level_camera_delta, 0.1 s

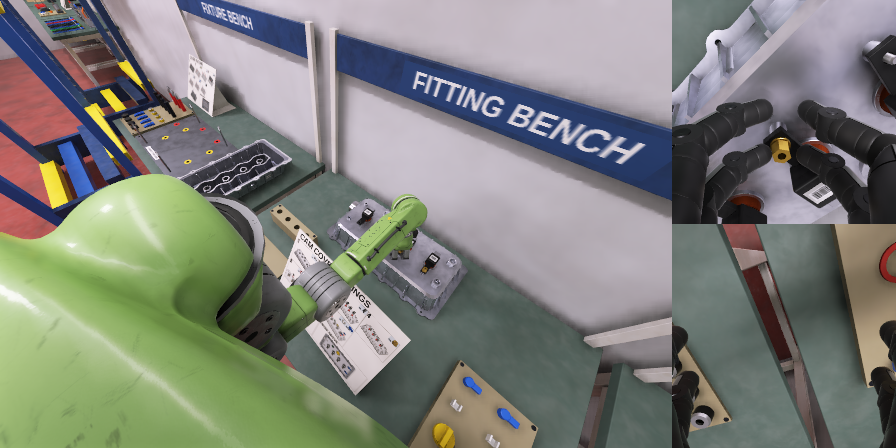R 460 637 -286, 0 100 0, -45 0 89, 126, tips 18 -74 147, 18 74 147, -18 74 147, -18 -74 147. L 218 706 413, 10 99 11, -1 -11 99, 16, tips 18 16 147, 18 -16 146, -18 -16 147, -18 18 147. Base. Head 38 53. Camera 804, 0 80 60, 100 0 0

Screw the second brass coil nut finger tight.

R500500500i500500500m500500500 L502501491494442494501t500500499i500499500m500500500r500500499 B500500500 E499500
